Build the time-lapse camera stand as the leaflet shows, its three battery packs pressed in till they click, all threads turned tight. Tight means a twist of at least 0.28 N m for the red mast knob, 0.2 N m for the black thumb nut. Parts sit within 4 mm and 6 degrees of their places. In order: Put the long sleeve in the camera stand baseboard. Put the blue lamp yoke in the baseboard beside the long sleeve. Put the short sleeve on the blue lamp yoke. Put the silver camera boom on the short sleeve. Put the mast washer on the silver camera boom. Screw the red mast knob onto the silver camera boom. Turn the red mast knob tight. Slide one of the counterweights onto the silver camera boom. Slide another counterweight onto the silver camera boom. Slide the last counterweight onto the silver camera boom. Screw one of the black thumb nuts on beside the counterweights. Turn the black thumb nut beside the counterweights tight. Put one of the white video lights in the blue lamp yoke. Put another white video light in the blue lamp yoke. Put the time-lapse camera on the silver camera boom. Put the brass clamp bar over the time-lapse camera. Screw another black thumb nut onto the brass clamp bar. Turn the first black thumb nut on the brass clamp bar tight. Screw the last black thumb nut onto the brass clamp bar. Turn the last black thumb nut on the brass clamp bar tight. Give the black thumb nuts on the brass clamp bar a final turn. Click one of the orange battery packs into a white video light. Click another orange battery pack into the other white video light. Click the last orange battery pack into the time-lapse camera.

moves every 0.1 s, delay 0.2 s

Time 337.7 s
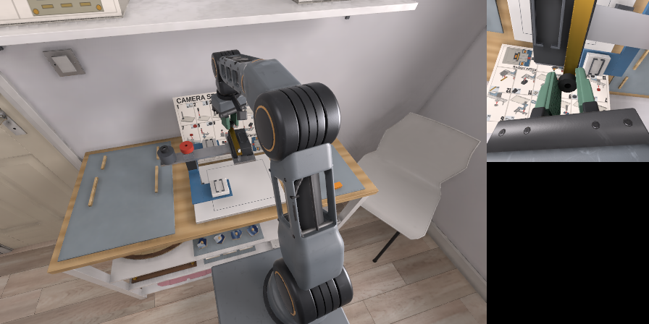C550 R489611385500600500418500443023e518546307 E485550

hold
R500500500500497500500
R500500500500477500500
R500500500500456500500
R500500500500447500500
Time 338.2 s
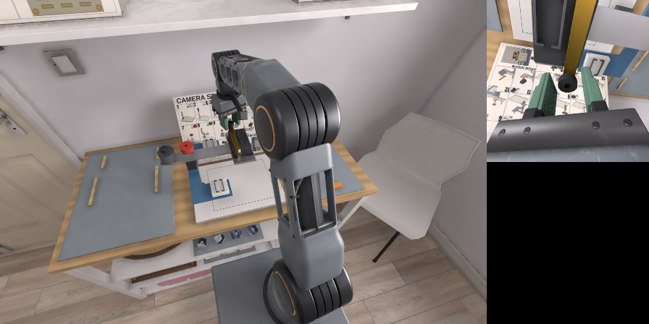C550 R489612385500600500422500438036e518546307 E485550

R500500500500446501500
R500500500500445501500
R501500500500445501500
R500499500500445501500
R500499500501445500500
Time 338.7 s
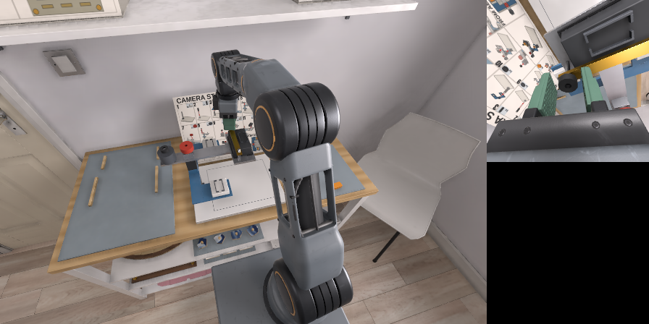C550 R489612385500600500509500400036e518546307 E485550

R500500500501445500500
R500500500500445501500
R500500501500445501500
R500500500500445500500
R500500500500445500500
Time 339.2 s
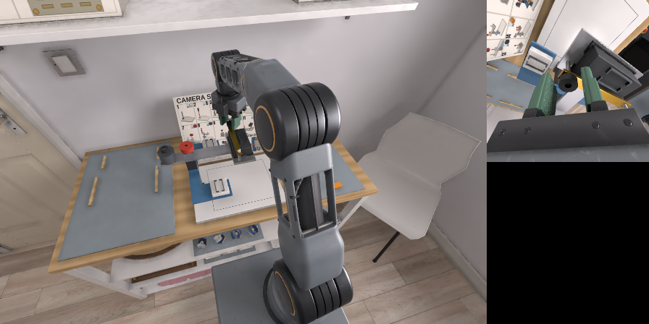C550 R489611385499600500590501457036e518546307 E485550

R500500500500445500500
R500500500500445501500
R500500500500445501500
R500500500500445500500
R500500500500445500500
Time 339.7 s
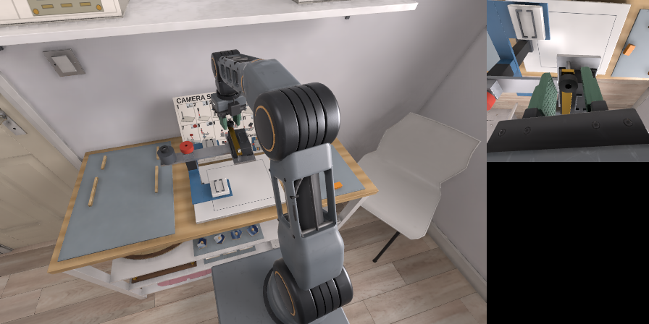C550 R489611385499600500583500556036e518546307 E485550

R500500500500445501500
R501500500500445501500
R501500500501445500500
R500500500501445500500
R499500500500445501500
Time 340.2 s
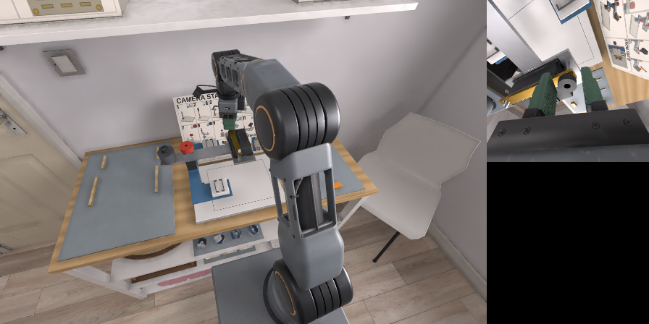C550 R489611385500600500494500600036e518546307 E485550

R500500500500445501500
R500500500500445500500
R500500500500445500500
R500500500500445501500
R501500500500449501500
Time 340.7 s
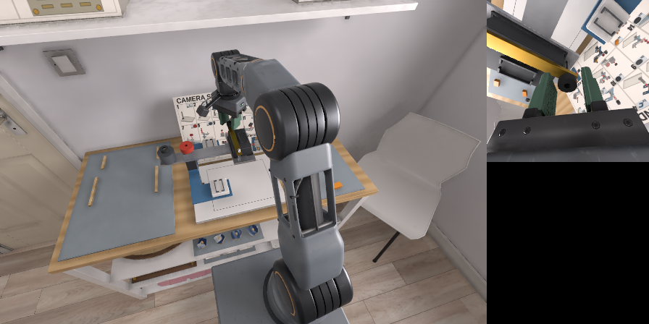C550 R489611385500600500411500546036e518546307 E485550

R500499500500468500500
R500500500500489500500
hold
hold
R500500500500500500479
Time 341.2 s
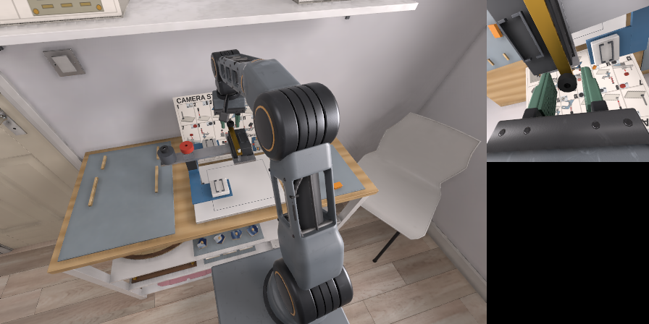C550 R489612385500600500401500488036e518546307 E485550

hold
hold
hold
hold
hold
R500500500500504500500
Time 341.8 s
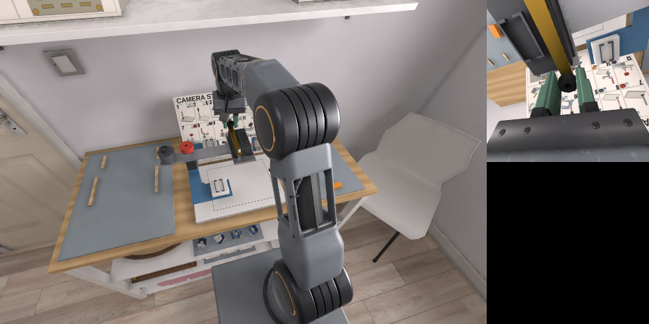C550 R489612385500600500401500488023e518546307 E485550

R500500500500523500500
R500500500500544500490
R500500500500553499500
R500500500500555499500
R500500500500555499500
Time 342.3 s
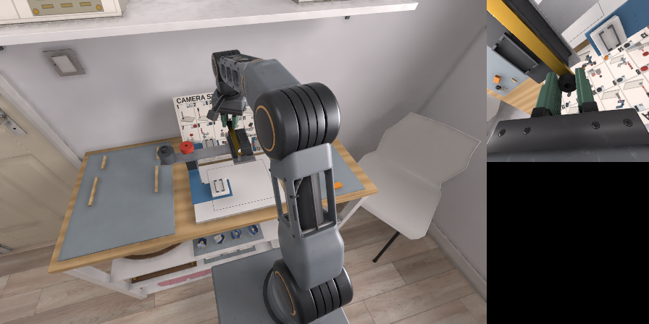C550 R489612385499600500405500532023e518546307 E485550

R500500500500555499500
R500500500500555499500
R499500500499555499500
R499500500499555499500
R500500500499554499500
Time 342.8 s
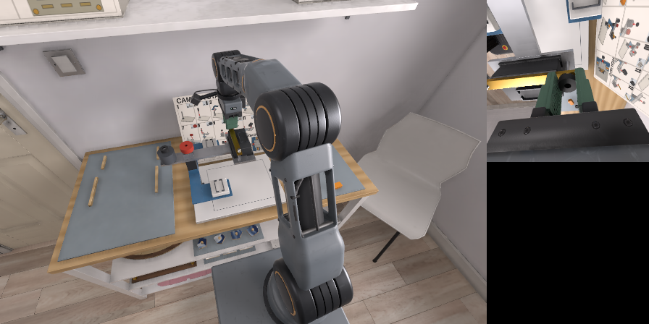C550 R489612385499600500479499598022e518546307 E485550

R500500500499554499500
R500500500499555499500
R500500500499556499500
R500500500500555499500
R500500500500555499500
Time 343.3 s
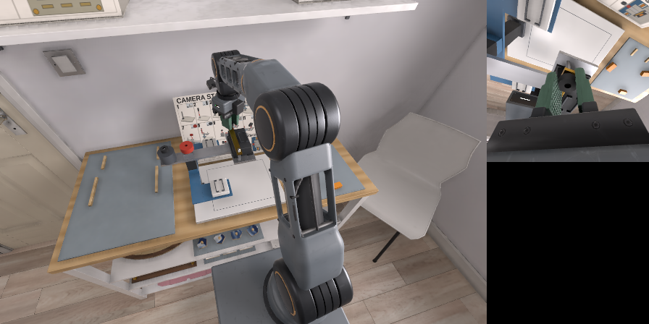C550 R489612385500600500573500568022e518546307 E485550

R500500500500555499500
R500500500500555499500
R500500500500555499500
R501500500500555499500
R501500500500555499500
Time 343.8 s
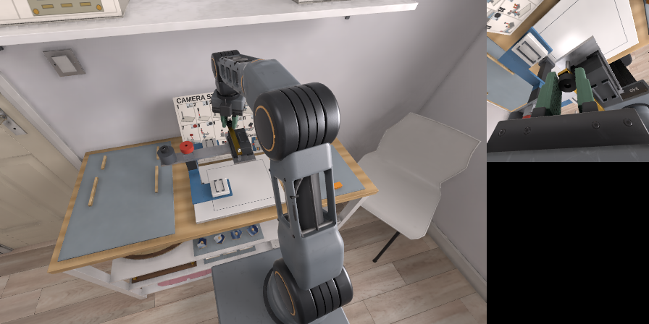C550 R489612385500600500596500472022e518546307 E485550

R501500500500555499500
R501500500499555499500
R501500500499555499500
R501500500499555499500
R501500500499555499500
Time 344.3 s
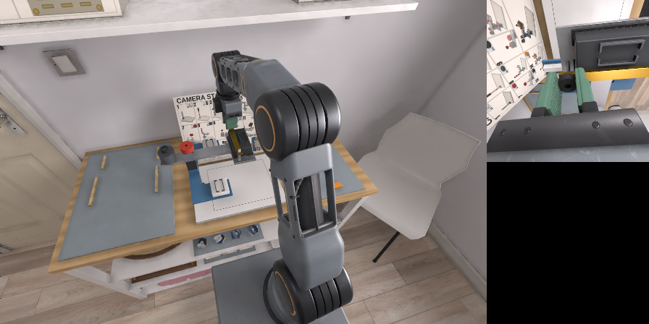C550 R489612385499600500525500403022e519546307 E485550

R501500500499555499500
R501500500499555499500
R500500500499551499500
R500500500499532499500
R500500500500512499500
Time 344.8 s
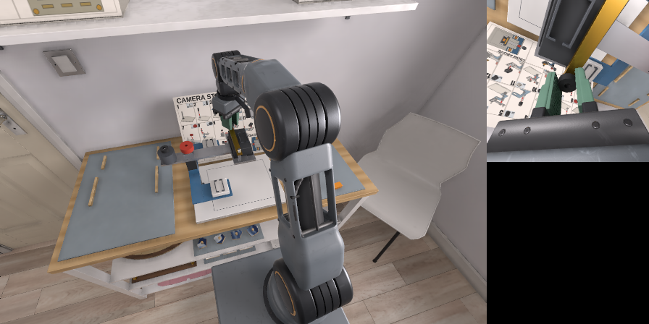C550 R489612385499600500430500428022e519546307 E485550

hold
hold
R500500500500500500518
hold
hold
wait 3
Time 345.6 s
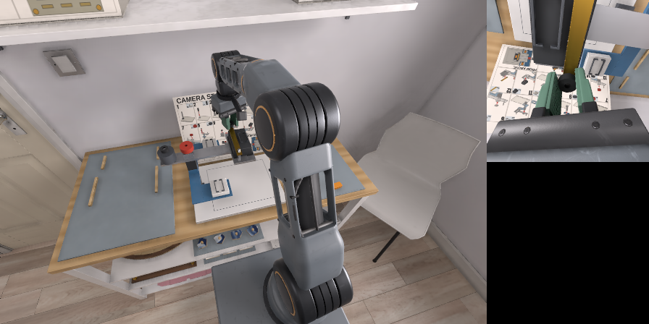C550 R489612385500600500418500443022e518546307 E485550

hold
hold
R500499500
R500494500
R502488500500499500500
R507482498500496500500
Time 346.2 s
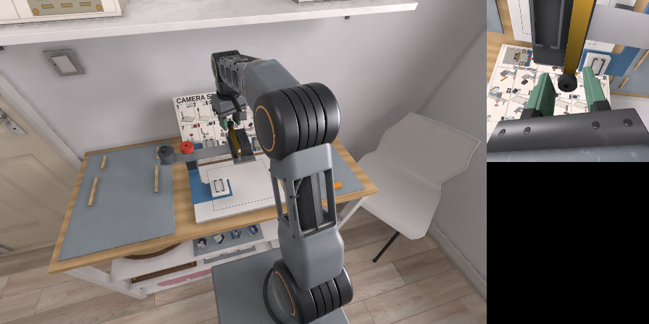C550 R489611385500600500418500443040e518546307 E485550

R515479496500491500500
R529484492500483500500
R543492490500475500500
R551497493500470500500
R554499497500468500500
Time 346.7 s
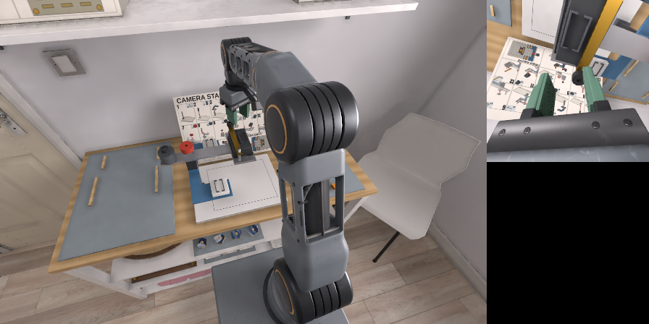C550 R498603383500600500430500428040e522543303 E485550

R554503502500468500500
R553508506500468500500
R549517510500467500500
R545526514500467500500
R542532516500468500500
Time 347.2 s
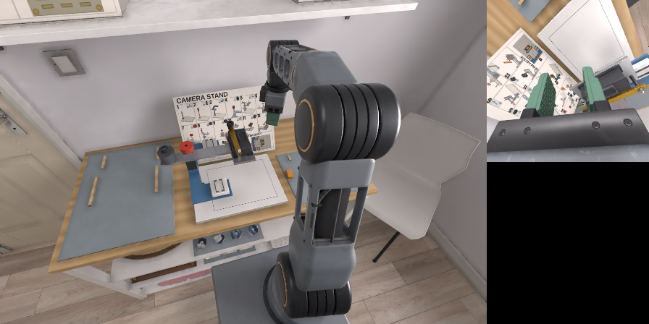C550 R527605383500600500483500402040e531540299 E485550

R541535517500468500500
R541536517501467500500
R541536517501467500500
R540535517501467500500
R540535517501467500500
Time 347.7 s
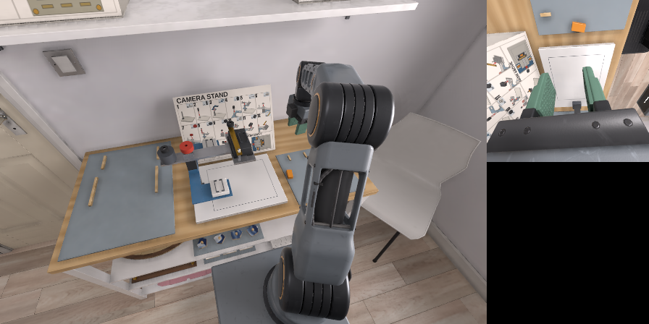C550 R550623392499600500543500410040e538546310 E485550

R540536517501468499500
R541536517501468499500
R541536518501467500500
R540536518500467500500
R540536518500467500500
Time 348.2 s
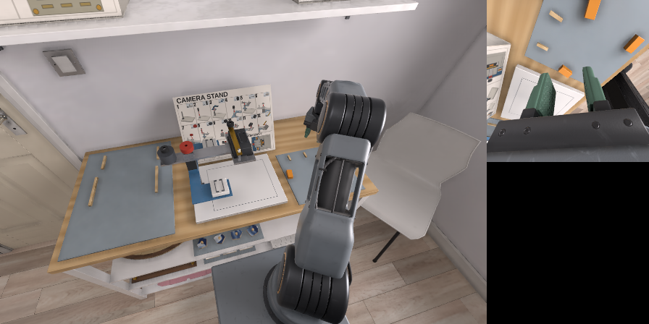C550 R572642401500600500587500450040e549559324 E485550

R540536518501468500500
R539535517501469500500
R536532515501471500500
R527524512501478499500
R517516508501486499500
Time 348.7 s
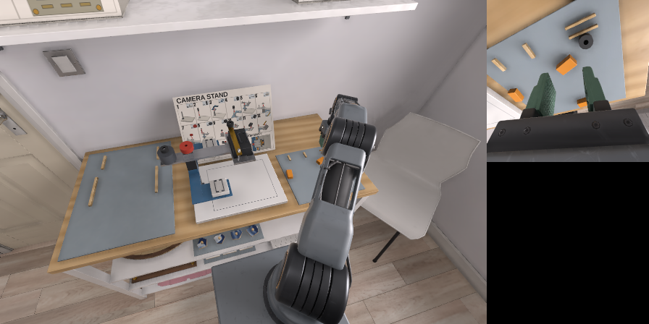C550 R594661410499600499600501508040e561583335 E485550

R507507504501493500500
R502502502
hold
hold
hold
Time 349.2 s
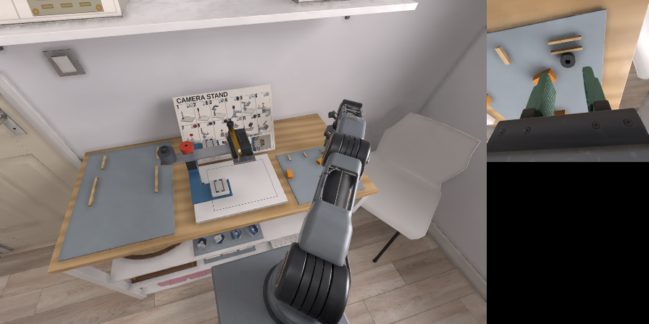C550 R600667412499600500596501526040e566597338 E485550

R500500500
R500503500500500499493
R500508499
R500514498
R501521497
R502523497
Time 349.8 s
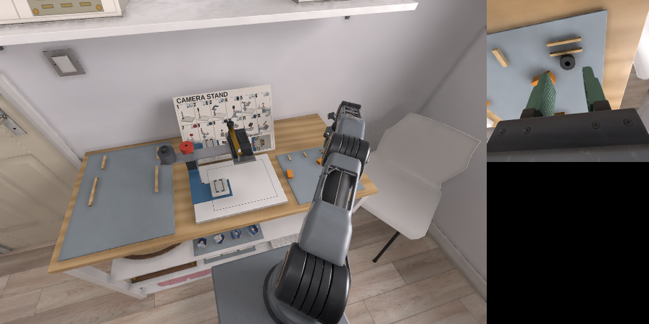C550 R600669412500600500596500526040e566597338 E485550

R501521498
R501515499
R500509500
R500504500
hold
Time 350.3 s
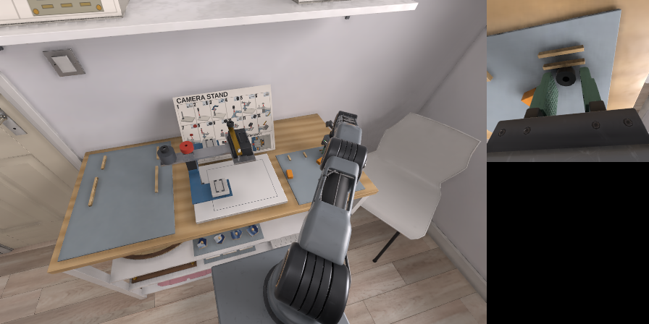C550 R601679411500600500596500526033e566602338 E485550

hold
hold
R500499500500500500467
hold
R500500500
hold
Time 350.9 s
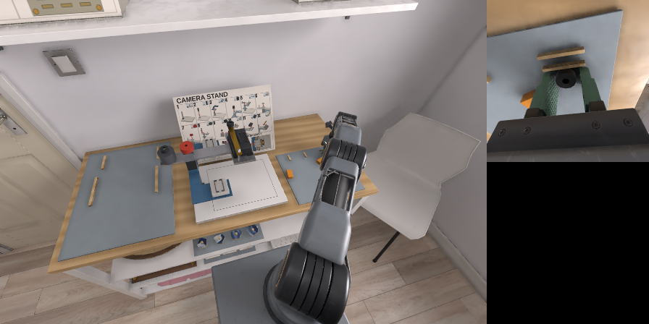C550 R601680411500600500596500526033e566603338 E485550

hold
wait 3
R500495500
R498488499500498500500
R492478496500493500500
R485471492500487500500
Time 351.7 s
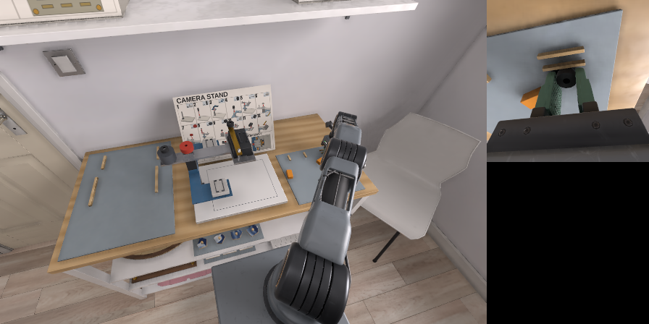C550 R601679411500600500596500526023e566602338 E485550

R476466488500479500500
R469464484500473500500
R466463482499470500500
R465463482499468500500
R465463482499468500500
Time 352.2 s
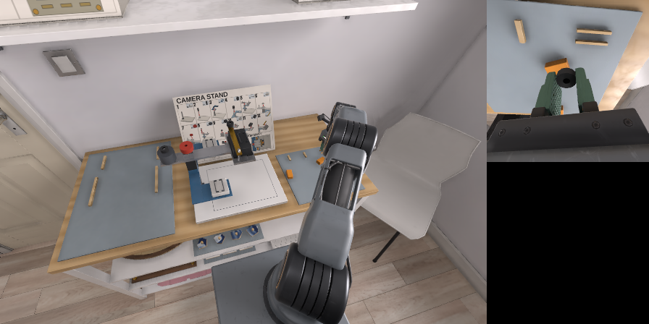C550 R591664406501600501584499554023e561580334 E485550

R464463481499468501500
R464464481499468501500
R465464482500468500500
R464463483500468500500
R464463482499468501500
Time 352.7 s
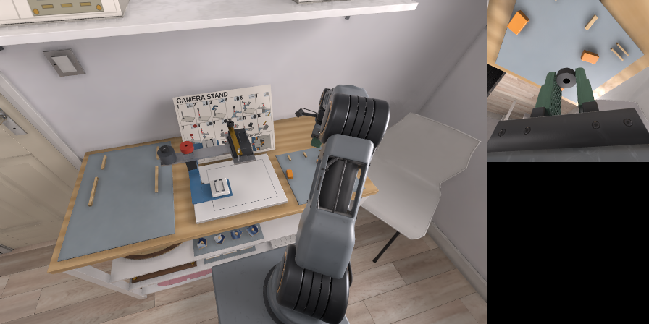C550 R572644396501600500539499592023e549558322 E485550

R465464482499468501500
R465464482499468500500
R464463482500468500500
R464463482500468501500
R464464482499468501500
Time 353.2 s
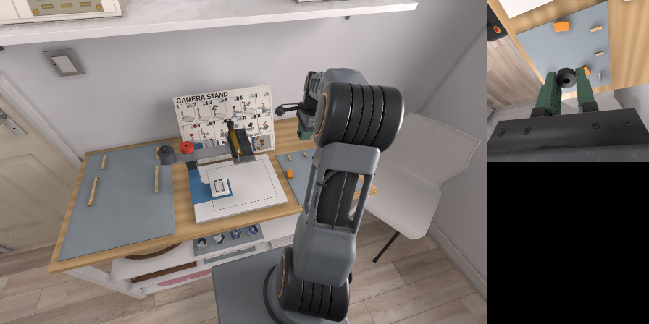C550 R553624386501600501480500598023e539545307 E485550

R464467482499468500500
R461474481499468500500
R458481479500469501500
R456490478500469501500
R454496477500468500500
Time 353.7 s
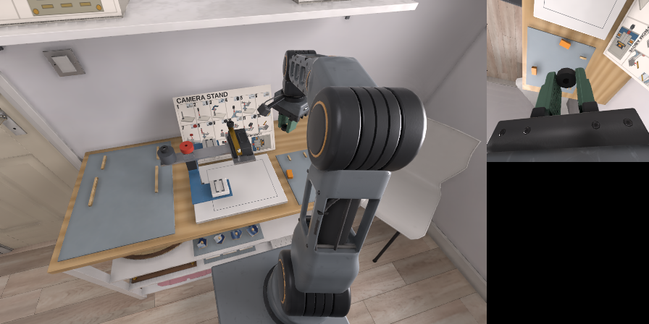C550 R533606376501600501428500570023e533538293 E485550

R452499476499468500500
R452500476499469501500
R457503479499472501500
R464505482500476501500
R476506488500484501500
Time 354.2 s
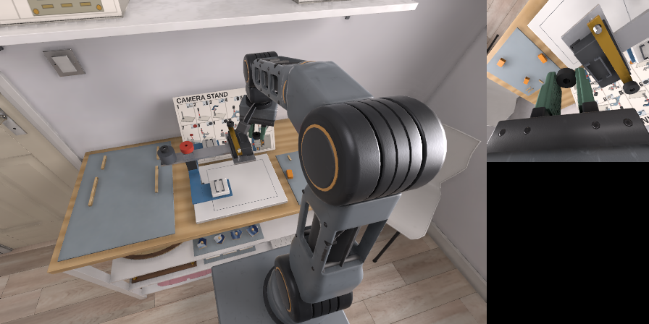C550 R508604363501600501402501518023e529535282 E485550

R487506494500491501500
R495505498
R498502500
hold
hold
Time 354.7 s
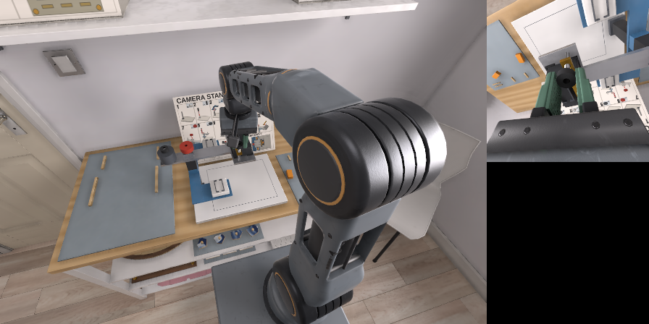C550 R497607357500600501400500491023e528535280 E485550

R501501501
R501503502
R500506502
R500507501
R500507501
R501507501
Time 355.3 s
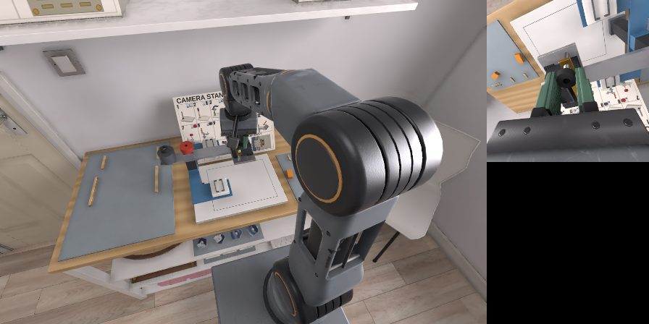C550 R497608358499600501400500492023e528535281 E485550

R500505500
R500503500
hold
hold
R500502500500500500514
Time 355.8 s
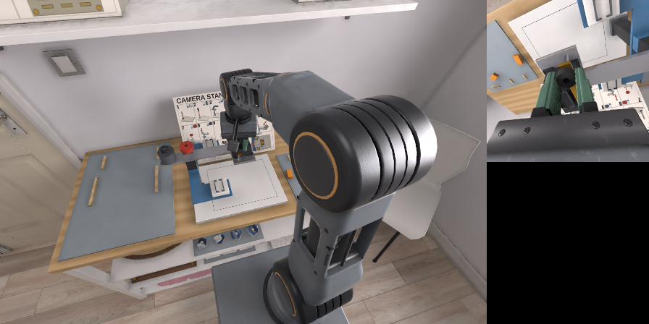C550 R497611358499600501400499492022e527535282 E485550

hold
hold
hold
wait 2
R500499498500498499500
R501498494499495499500
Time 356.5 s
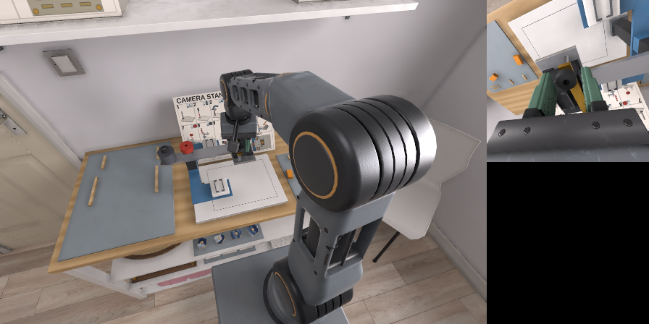C550 R497611358499600501400499492036e527535282 E485550

R501497493499494499500
R500498496499497500500
hold
hold
hold
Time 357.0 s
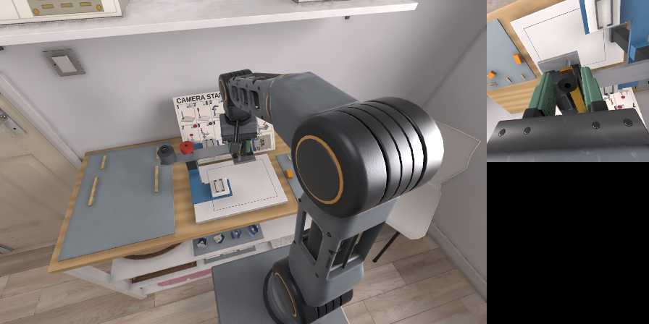C550 R497610356500600500401500485036e528535281 E485550

R501500500500500500479
hold
R500500500
hold
hold
hold
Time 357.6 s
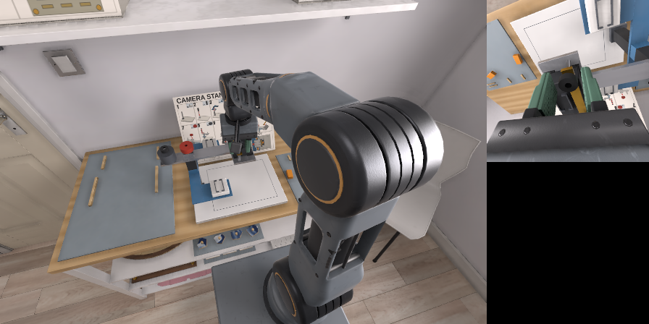C550 R497610356500600500401500485032e528535281 E485550

hold
hold
R500500500500512500500
R500500500500534499500
R500500500500550499500
R500500500501554499500
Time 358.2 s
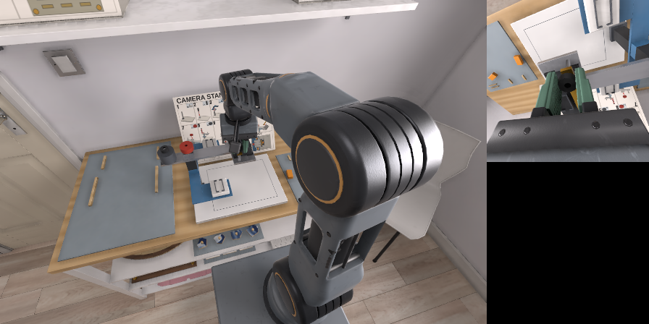C550 R497610356500600500400500492022e528535281 E485550

R500500500501555499500
R500500500500555499490
R500500500500555499500
R500500500500555499500
R500500500500555499500
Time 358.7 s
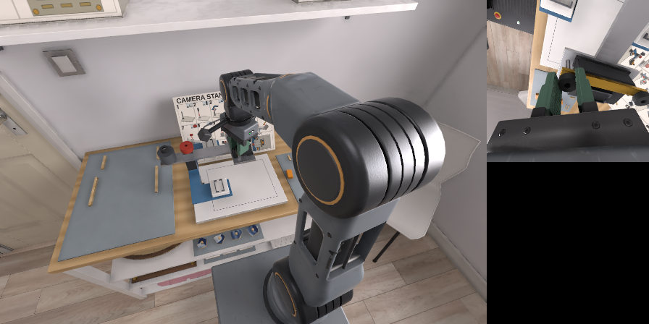C550 R497610356500600500438500579022e528535281 E485550

R499500501500556499500
R499500501500555499500
R499500501500555499500
R499500500500555499500
R500500500500555499500
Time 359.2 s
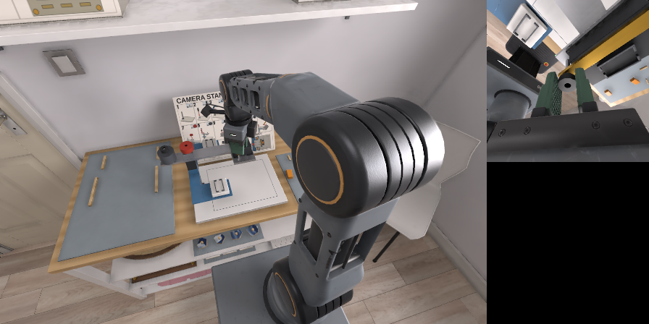C550 R497611356500600500537500593022e528535281 E485550

R500500500500555499500
R500500501500555499500
R500500501501555499500
R500500501501555499500
R500500500500555499500
